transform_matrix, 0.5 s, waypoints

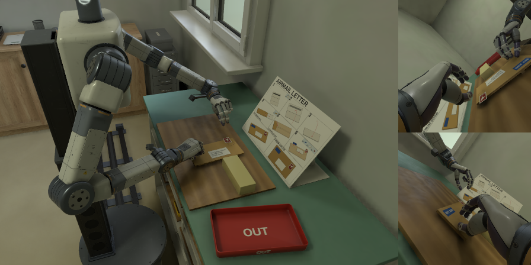R 359 -121 51, 50 28 -82, 72 39 57, 19, tips 15 30 125, 24 64 125, 7 64 126, -10 40 66, -21 39 60. L 529 -6 103, 10 -73 -67, 10 68 -73, 31, tips 15 -24 125, 24 -71 126, 6 -70 126, -10 -40 66, -21 -39 59. Base. Camera 58 -1005 854, 27 76 -60, 95 -32 2
right matrix: -0.483 0.718 0.501 0.359 0.876 0.395 0.277 -0.121 0.001 0.573 -0.820 0.051; gripper: 0.019; thumb: 0.015 0.030 0.125; index: 0.024 0.064 0.125; middle: 0.007 0.064 0.126; ring: -0.010 0.040 0.066; little: -0.021 0.039 0.060
left matrix: -0.989 0.104 0.104 0.529 -0.006 0.680 -0.733 -0.006 -0.147 -0.726 -0.672 0.103; gripper: 0.031; thumb: 0.015 -0.024 0.125; index: 0.024 -0.071 0.126; middle: 0.006 -0.070 0.126; ring: -0.010 -0.040 0.066; little: -0.021 -0.039 0.059
base: 0.000 0.000 0.000

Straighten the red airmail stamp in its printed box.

right matrix: -0.483 0.719 0.501 0.359 0.876 0.395 0.277 -0.121 0.001 0.572 -0.820 0.050; thumb: 0.015 0.029 0.124
left matrix: -0.991 0.095 0.092 0.530 -0.002 0.681 -0.733 -0.007 -0.132 -0.727 -0.674 0.088; gripper: 0.000; thumb: 0.016 -0.043 0.120; index: 0.022 -0.057 0.123; middle: 0.006 -0.058 0.122; ring: -0.010 -0.040 0.064; little: -0.021 -0.039 0.058
